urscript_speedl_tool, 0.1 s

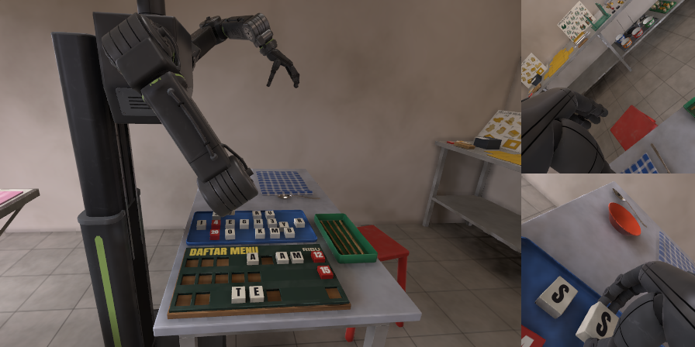R -94 431 878, -1 100 0, -5 0 100, 31, tips 13 15 104, 20 59 105, 6 59 105, -8 34 53, -18 33 48. L 78 12 1014, 0 100 0, -99 0 -11, 81, tips 13 10 103, 18 -89 104, 3 -90 105, -11 -90 102, -24 -88 86. Base. Camera 482, 1 32 95, 100 -3 0

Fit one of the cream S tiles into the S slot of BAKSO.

speedl(in_tool([-0.017, -0.229, -0.021, 0.00, 0.00, 0.00]), a=5) # right
rq_move(202) # right
set_thumb([0.000, 0.000, 0.000]) # right
set_index([-0.002, -0.008, -0.010]) # right
set_middle([0.000, 0.000, 0.000]) # right
set_ring([0.000, 0.000, -0.013]) # right
set_little([0.000, 0.000, 0.000]) # right
speedl(in_tool([0.000, 0.000, 0.000, 0.00, 0.00, 0.00]), a=5) # left
rq_move(0) # left
set_thumb([0.000, 0.000, 0.000]) # left
set_index([0.000, 0.000, 0.000]) # left
set_middle([0.000, 0.000, 0.000]) # left
set_ring([0.000, 0.000, 0.000]) # left
set_little([0.000, 0.000, 0.000]) # left
set_base([0.000, 0.000, 0.00])
